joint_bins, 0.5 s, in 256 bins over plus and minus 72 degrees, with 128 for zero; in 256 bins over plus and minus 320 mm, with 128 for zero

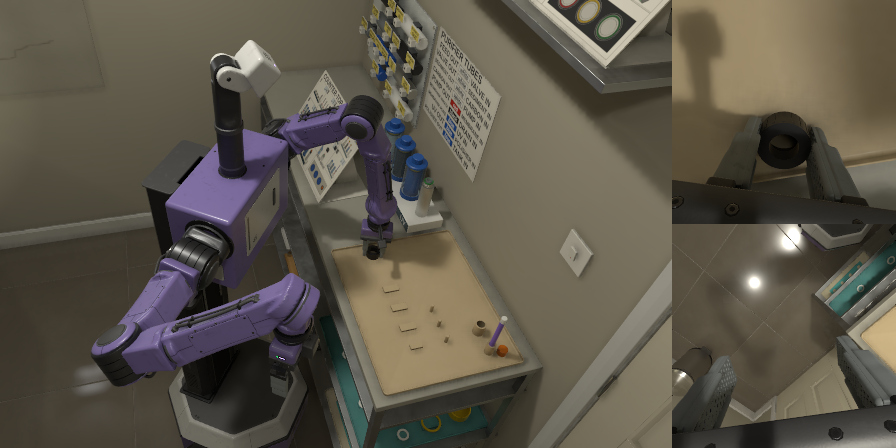R joints 170 78 43 108 -1 -156 95, 380 -409 401, 0 0 -100, 0 100 0, 94. L joints 132 -7 -8 124 58 -15 54, 380 273 20, 0 0 -100, -97 -23 0, 43. Torso joints 825. Base. Camera 585 -923 1366, -19 67 -72, 94 34 7

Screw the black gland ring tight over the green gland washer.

128 128 128 128 128 128 128 255 141 117 108 126 132 95 174 89 128 128 128 128
